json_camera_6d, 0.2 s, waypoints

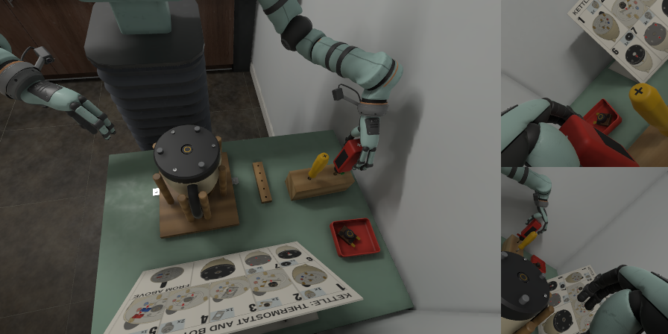R -291 -71 460, 31 61 73, 86 14 -48, 42, tips 13 12 105, 18 67 105, 4 66 105. L 269 -32 629, -11 50 86, -17 -86 48, 59, tips 12 -4 104, 18 -75 106, 3 -75 105. Base. Camera 693, 8 -49 -87
{"right": {"position": [-0.291, -0.071, 0.460], "rotation": [0.401, -0.777, 0.485, 0.864, 0.145, -0.483], "gripper": 0.042, "thumb": [0.013, 0.012, 0.105], "index": [0.018, 0.067, 0.105], "middle": [0.004, 0.066, 0.105]}, "left": {"position": [0.269, -0.032, 0.629], "rotation": [-0.979, 0.094, -0.182, -0.172, -0.859, 0.482], "gripper": 0.059, "thumb": [0.012, -0.004, 0.104], "index": [0.018, -0.075, 0.106], "middle": [0.003, -0.075, 0.105]}, "base": [0.000, 0.000, 0.000]}

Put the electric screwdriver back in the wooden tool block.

{"right": {"position": [-0.291, -0.071, 0.460], "rotation": [0.401, -0.778, 0.484, 0.863, 0.144, -0.484], "gripper": 0.042, "thumb": [0.013, 0.012, 0.105], "index": [0.018, 0.066, 0.105], "middle": [0.004, 0.066, 0.105]}, "left": {"position": [0.269, -0.031, 0.629], "rotation": [-0.979, 0.094, -0.182, -0.172, -0.859, 0.482], "gripper": 0.059, "thumb": [0.012, -0.003, 0.104], "index": [0.018, -0.074, 0.105], "middle": [0.004, -0.075, 0.105]}, "base": [0.000, 0.000, 0.000]}
